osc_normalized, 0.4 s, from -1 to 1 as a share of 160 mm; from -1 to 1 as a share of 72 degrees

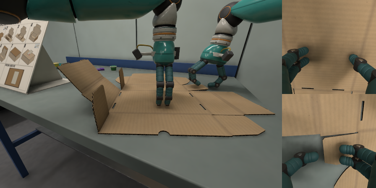R 638 -205 12, -2 19 -98, -2 98 19, 36, tips 0 -27 129, 12 26 131, -12 26 131. L 531 -34 19, -1 -1 -100, 100 3 -1, 80, tips 0 49 145, 12 -48 146, -12 -48 147. Base. Head 4 22. Camera 195 6 152, 92 6 -38, 6 -100 0

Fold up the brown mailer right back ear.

[-0.010, 0.077, -0.047, 0.001, -0.001, -0.007, 0.43, 0.000, 0.000, 0.000, 0.000, 0.000, 0.000, 0.000, 0.000, 0.000, 0.000, 0.000, 0.000, 0.000, 0.000, 0.000, -0.27, 0.000, 0.000, 0.000, 0.000, 0.000, 0.000, 0.000, 0.000, 0.000, 0.000, 0.000, 0.000, 0.000, 0.000]
